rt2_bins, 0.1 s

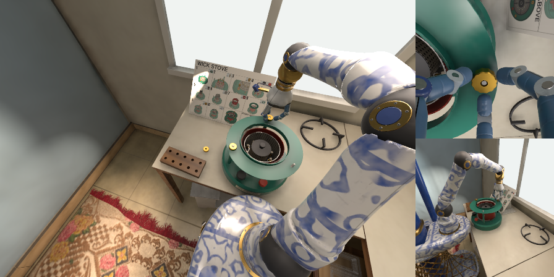R 547 66 1017, 0 -1 -100, 80 -60 1, 31, tips 0 -24 147, 20 12 147, -20 11 147. Base. Camera 35 174 1514, 53 18 -83, 32 -95 -1

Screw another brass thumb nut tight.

0 128 128 128 130 129 171 194 128 128 128 128 128 128 128 128 128 128 128 128
